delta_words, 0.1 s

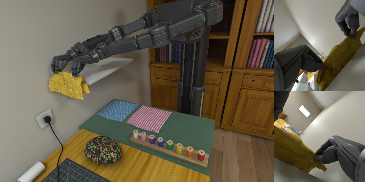R -455 231 761, -39 80 -47, -51 -61 -61, 0, tips 9 32 105, 17 41 105, 2 43 107, -10 38 103, -24 40 92. L -330 231 693, -45 80 -40, 60 60 53, 0, tips 13 -34 105, 15 -44 106, 3 -38 106, -10 -38 103, -23 -40 92. Base. Camera 673, -4 45 89, 100 9 0

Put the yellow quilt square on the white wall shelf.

R right 6 down 15 away 9 tipaway 0t506522491i500489496m501491495r500500500l500500500 L right 5 down 15 away 9 tipaway 0t502479491i502515494m501506497r500500500l499499499 B500500500
